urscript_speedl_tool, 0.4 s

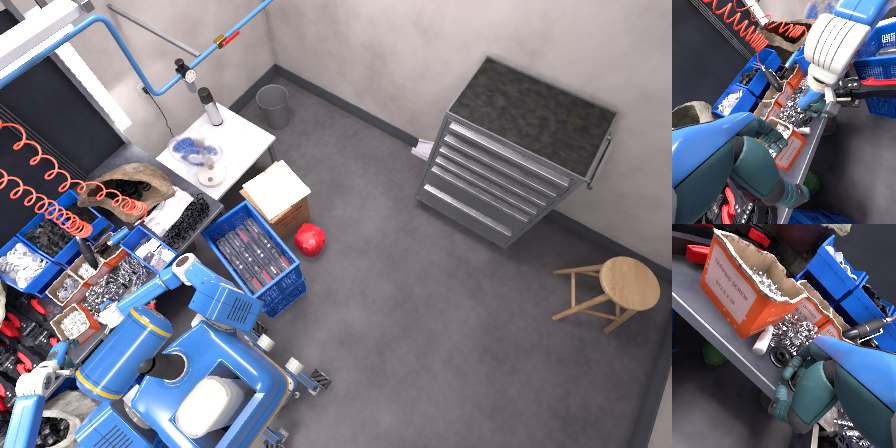R -952 1558 292, 0 100 0, -84 0 54, 4, tips 18 34 106, 18 62 110, 6 43 75. L -981 1406 111, 0 100 0, 41 0 -91, 63, tips 15 -8 124, 21 -86 125, 4 -85 126. Base. Camera 1559, -1 91 42, 100 1 0

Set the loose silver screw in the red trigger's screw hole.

speedl(in_tool([-0.022, -0.002, 0.000, -0.01, 0.01, 0.05]), a=5) # right
rq_move(242) # right
set_thumb([0.000, 0.000, 0.000]) # right
set_index([-0.002, -0.003, -0.002]) # right
set_middle([0.000, 0.000, 0.000]) # right
speedl(in_tool([0.000, 0.000, 0.000, 0.00, 0.00, 0.00]), a=5) # left
rq_move(90) # left
set_thumb([0.000, 0.000, 0.000]) # left
set_index([0.000, 0.000, 0.000]) # left
set_middle([0.000, 0.000, 0.000]) # left
set_base([0.000, 0.000, 0.000])
